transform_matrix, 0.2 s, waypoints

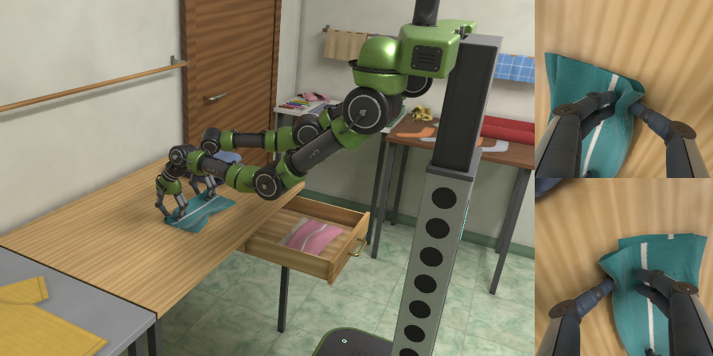R 733 5 818, -12 0 -99, -99 12 11, 29, tips 0 -22 144, 12 23 146, -12 24 146. L 731 194 817, -12 0 -99, 97 20 -11, 20, tips 0 18 143, 12 -19 146, -12 -19 146. Base. Camera -198 1356 1631, 40 -82 -41, -89 -46 5
right matrix: -0.117 -0.986 -0.115 0.733 -0.993 0.118 -0.001 0.005 0.014 0.114 -0.993 0.818; gripper: 0.029; thumb: 0.000 -0.022 0.144; index: 0.012 0.023 0.146; middle: -0.012 0.024 0.146
left matrix: -0.200 0.973 -0.117 0.731 0.980 0.201 0.001 0.194 0.024 -0.114 -0.993 0.817; gripper: 0.020; thumb: 0.000 0.018 0.143; index: 0.012 -0.019 0.146; middle: -0.012 -0.019 0.146
base: 0.000 0.000 0.000

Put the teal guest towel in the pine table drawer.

right matrix: -0.116 -0.983 -0.142 0.727 -0.993 0.118 -0.001 0.005 0.018 0.140 -0.990 0.813; gripper: 0.008; thumb: 0.000 -0.007 0.139; index: 0.012 0.012 0.142; middle: -0.012 0.012 0.142
left matrix: -0.199 0.970 -0.139 0.726 0.980 0.201 0.000 0.194 0.028 -0.136 -0.990 0.811; gripper: 0.024; thumb: 0.000 0.019 0.144; middle: -0.012 -0.018 0.146
